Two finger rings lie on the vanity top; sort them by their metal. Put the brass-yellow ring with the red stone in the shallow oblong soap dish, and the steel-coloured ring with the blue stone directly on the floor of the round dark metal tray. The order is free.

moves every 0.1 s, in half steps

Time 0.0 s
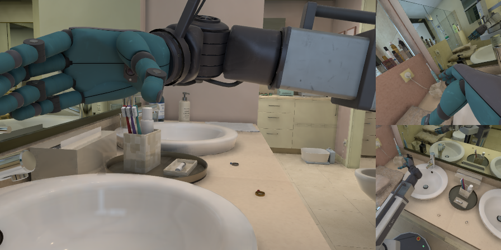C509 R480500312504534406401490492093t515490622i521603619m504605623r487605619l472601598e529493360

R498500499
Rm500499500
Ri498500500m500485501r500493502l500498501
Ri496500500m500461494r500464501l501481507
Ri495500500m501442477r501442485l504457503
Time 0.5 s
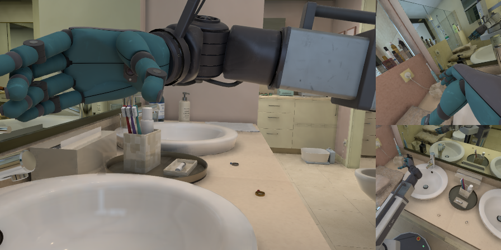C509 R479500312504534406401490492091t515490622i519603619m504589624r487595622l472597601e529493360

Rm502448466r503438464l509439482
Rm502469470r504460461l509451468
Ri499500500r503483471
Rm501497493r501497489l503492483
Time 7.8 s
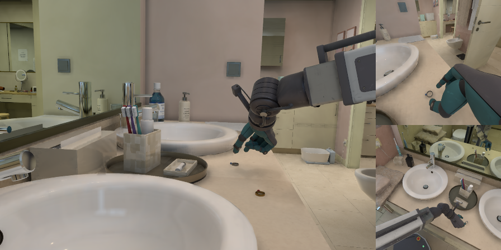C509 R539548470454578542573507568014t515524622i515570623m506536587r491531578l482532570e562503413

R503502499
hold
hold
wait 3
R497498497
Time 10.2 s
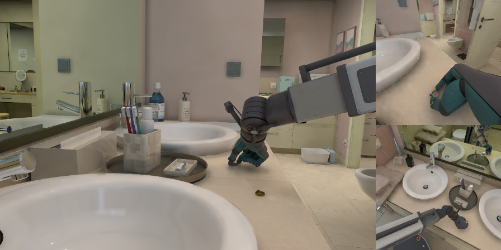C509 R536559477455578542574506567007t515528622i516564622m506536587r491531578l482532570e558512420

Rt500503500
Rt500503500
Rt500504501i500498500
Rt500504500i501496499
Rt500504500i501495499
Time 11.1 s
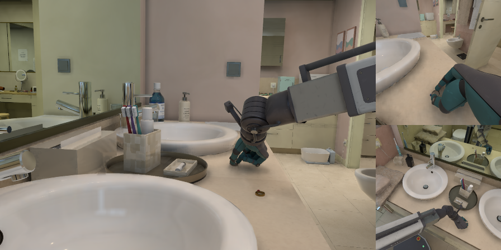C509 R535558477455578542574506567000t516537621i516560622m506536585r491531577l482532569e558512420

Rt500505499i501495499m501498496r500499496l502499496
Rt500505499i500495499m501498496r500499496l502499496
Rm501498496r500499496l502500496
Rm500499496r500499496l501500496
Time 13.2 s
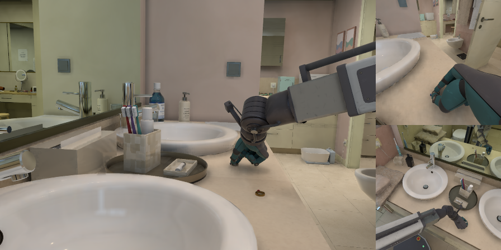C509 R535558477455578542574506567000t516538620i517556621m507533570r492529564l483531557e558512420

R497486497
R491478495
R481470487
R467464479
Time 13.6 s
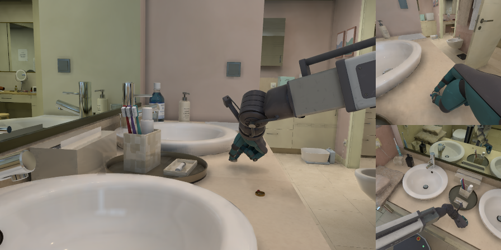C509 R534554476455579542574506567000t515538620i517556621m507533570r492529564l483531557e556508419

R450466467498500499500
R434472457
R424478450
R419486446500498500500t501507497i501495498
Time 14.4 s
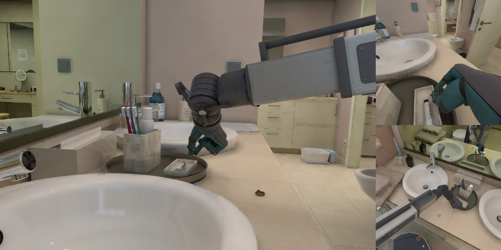C509 R503547455455580540573507568000t515538620i517557621m507533570r492529564l483531557e529503404

R413506444498498499500t501505498i501495499
R417510445
R426516450498498499500t501507498i501494499
R434522457t501505498i500495499
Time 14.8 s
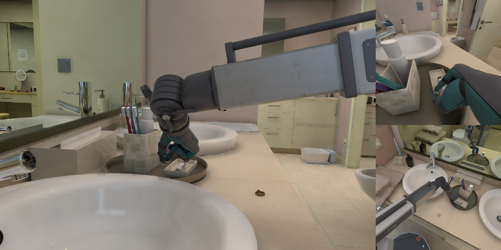C509 R485549444455581539573507568000t515539620i517557621m507533570r492529564l483531557e512505395

R449526469500498500500
R466528476500498500500
R482524486
R492518493
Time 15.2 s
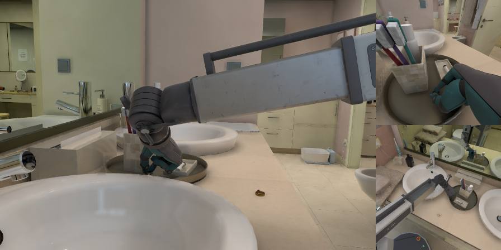C509 R477555439455581539572507569000t515538620i517557621m507533570r492529564l483531557e505510391

R497512497
R499508497
hold
Rt501507497i501494498
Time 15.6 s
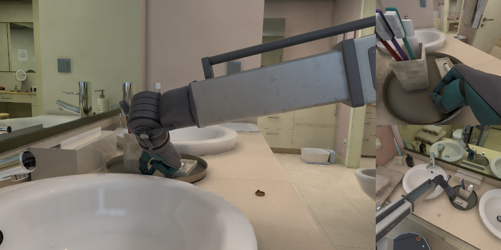C509 R477557438455581539572507569000t516538620i517556621m507533570r492529564l483531557e505511391

Rt500509496i501492497
Rt501512495i502489496
hold
R499498497t501507497i501494498m500500503r499500502l501500502
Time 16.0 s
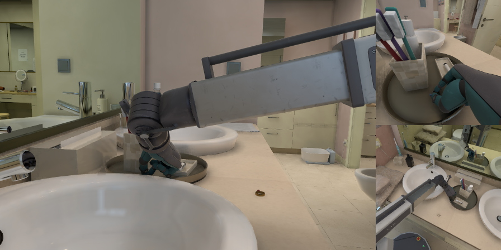C509 R477557438455581539572507569000t516538620i517557621m507533570r492529564l483531557e505511391

R499494497t499495500i499505501m500499508r499500503l500500506
R503490497t499488502i498513502m500502510r499501509l500501512
R508486494t499486502i498515502l500501508
R518482491i499510501m500502505l500501505
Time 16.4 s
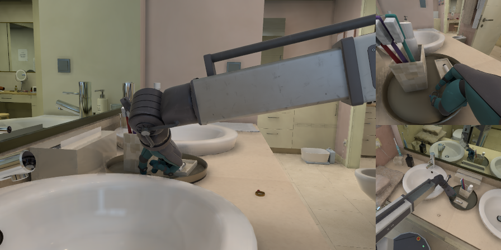C509 R478555438455581538572507569007t515529622i515567623m507534579r492530573l482531565e506509391

R527482488500502500500m499501503r500501503l500501502
R540484482500506500500t500499500m499501503r500501503l500501502
R552486477500510500500m499501503r500501503l500501502
R564488471502512501500m500501503r500501502l500501502
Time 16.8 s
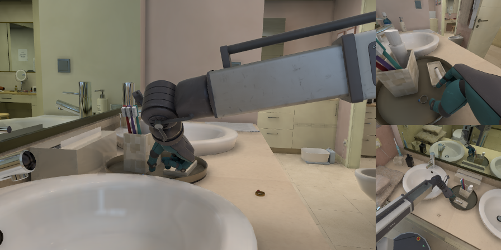C509 R486551435456581540575507566014t515524622i515571623m506535583r491531577l482532567e513506387

R576490466502514501500m500501503l500501503
R585494461502516501500
R590498458501518498500
R593500459501518498500m500500501
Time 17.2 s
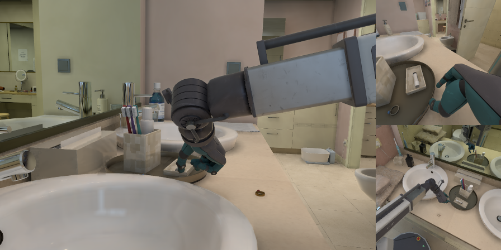C509 R502550428460580545581507559014t515525622i515571623m506536586r491532578l482533570e527505380

R593500459502518501500
R594502457502518501500
R592506459501518498500
R579508465501516498500
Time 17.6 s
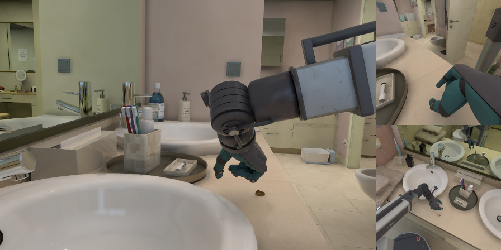C509 R523550420465579551587507548014t515525622i515571623m506536587r491532578l482533570e543505372

R563508470500512500500
R545510479500508500500
R528512486
R513510492
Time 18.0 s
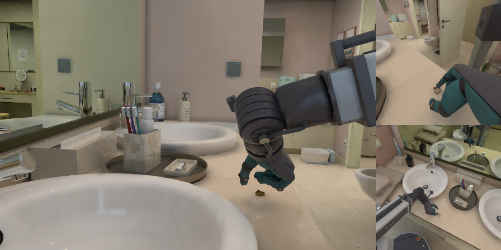C509 R537552414469578554591507541014t515525622i515571623m506536587r491532578l482533570e551506369

R503506497
hold
R498502499
hold
hold
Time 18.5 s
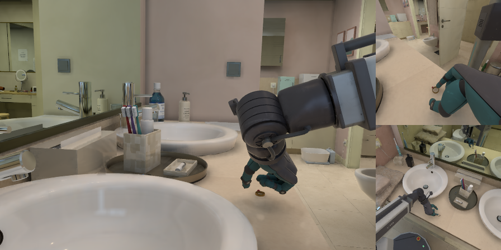C509 R537553414469579554591507541014t515525622i515571623m506536587r491532578l482533570e552507368

R506502506
R514506515500502500500
R517514518
R516520516
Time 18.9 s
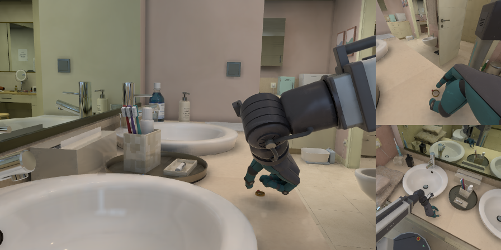C509 R540555417470579554591507541014t515525622i515571623m506536587r491532578l482533570e554508371

R510518509
R505514504
R501510503
R500506500
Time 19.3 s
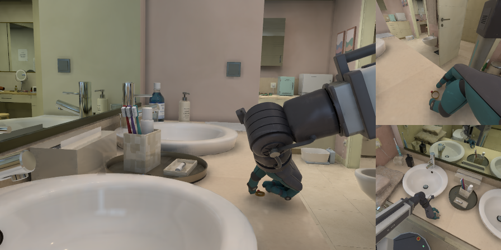C509 R541558418470579554591507541014t515525622i515571623m506536587r491532578l482533570e555510372

R498502499
hold
hold
hold
R498502499
hold
Ri499499500
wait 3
Rt500502500i500498500
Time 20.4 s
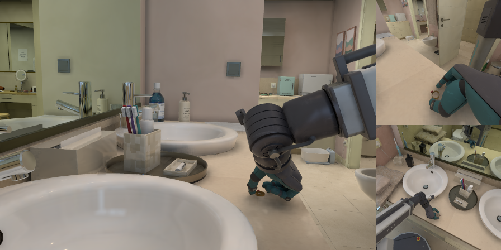C509 R542558419470579554591507541014t515525622i515570623m506536587r491532578l482533570e555511372

Rt500505500i500495500
Ri500494500
Rt500505500i500493499
R498502499t500504500i501494499
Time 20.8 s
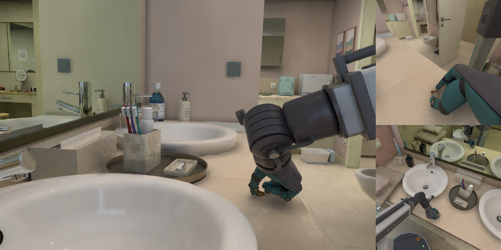C509 R541559418470579554591507541005t515530622i515565623m506536587r491532578l482533570e555511372

Rt500504500
Rt500504500i500499500
Rt500499500i499505501
Rt500505498i500499500m500500499r500499499l501500500
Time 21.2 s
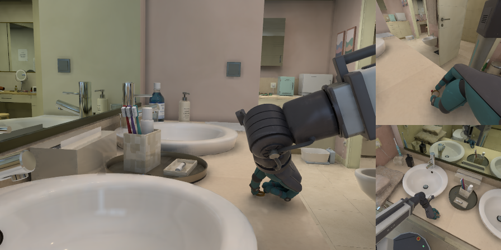C509 R541559418470579554591507541002t515532622i516564622m506536587r491532578l482533570e555511372

Rt500506497i500497499m500499496r500499496l501499498
Rt501509498i501494499m500498496l501499497
Rm500498496r500499496l501499496
Rm500499496r500499496
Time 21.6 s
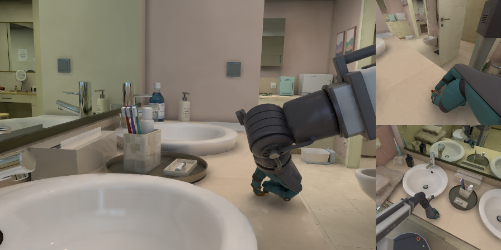C509 R541559418470579554591507541000t516537621i516562622m506535583r492531575l482532567e555511372

Rt500507498i501493499r500499496l501500498
Rt500509497i501491498m500499497r500499496l501500498
Rt500510497i501490498m500499497r500499496
Rt500511496i501492498m500499497l501500498
Rt500511496i501492498m500500497r500500497
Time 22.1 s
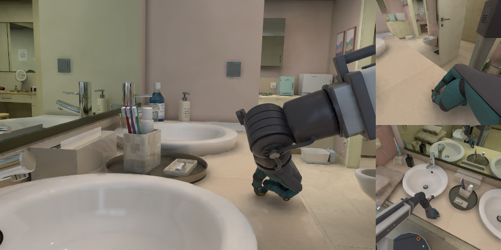C509 R541559418470579554591507541000t516539621i517557621m506533577r492529570l483531562e555511372

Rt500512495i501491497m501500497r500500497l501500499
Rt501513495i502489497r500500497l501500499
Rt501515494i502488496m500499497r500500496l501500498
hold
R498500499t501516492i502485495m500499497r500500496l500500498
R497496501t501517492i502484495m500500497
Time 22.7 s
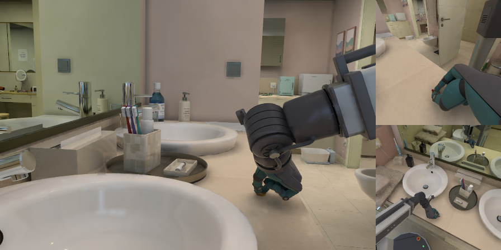C509 R541558418470579554591507541000t516540621i517558621m507532573r492529566l483531559e555511372

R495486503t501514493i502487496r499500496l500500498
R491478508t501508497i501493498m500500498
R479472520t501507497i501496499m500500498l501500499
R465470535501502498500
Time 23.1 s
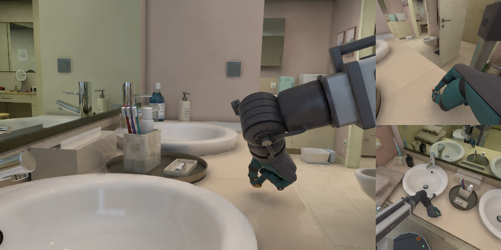C509 R538553422470579554591507540000t516540621i517558622m507533570r492529564l483531557e553507374

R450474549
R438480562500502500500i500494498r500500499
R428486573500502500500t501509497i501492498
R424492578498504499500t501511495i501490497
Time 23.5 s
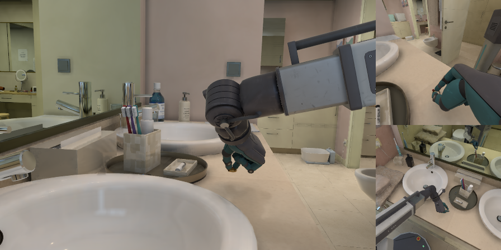C509 R525550436472580554592507538000t516541621i516559622m507533570r492529564l483531557e539504386

R421496579t501513494i502487496
R421498579500502500500t501514493i502485495
R421502579500504500500t502517492i503483494
R424504578
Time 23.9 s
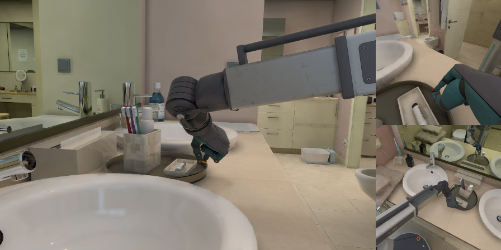C509 R510549451474581553593507536000t515540621i516558621m507533570r492529564l483531556e520504403

R433506569500502500500
R445508553
R461510536
R475510523500500500500t503514494i502487496
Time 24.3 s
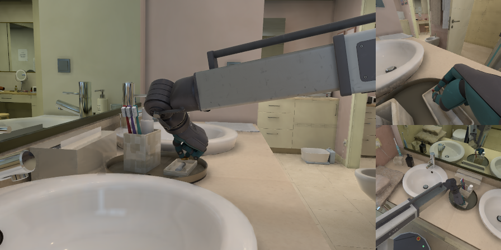C509 R497551465475581553594507534000t515540621i517558621m507533570r492529564l483531556e508506415

R486508510t502512495i501489497
R493506502t501506498i500496499
hold
hold
R499500497
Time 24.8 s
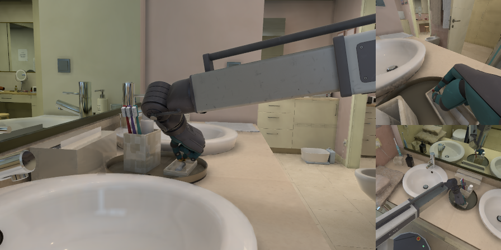C509 R496553466475581553594507534000t515540621i516558621m507533570r492529564l483531556e506508416

hold
R501500498
R504502495
R507506492502500501500
R508510490
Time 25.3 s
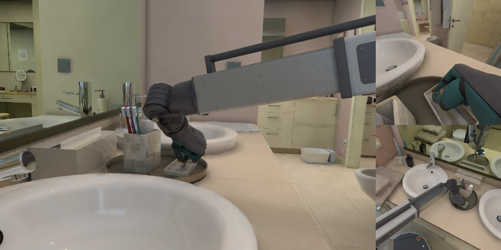C509 R497554465475581554594507534000t515540621i516558621m507533570r492529564l483531556e507508416

R504512493
R501512496
R501508496
R499504497
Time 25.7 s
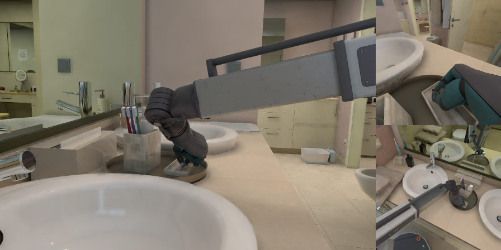C509 R498556464474580554594507534000t516540621i516558621m507533570r492529564l483531556e508510415

Rt500508496i501494498
Rt500510495i501492497
Rt501512495i502489497
Rt501513494l500500501
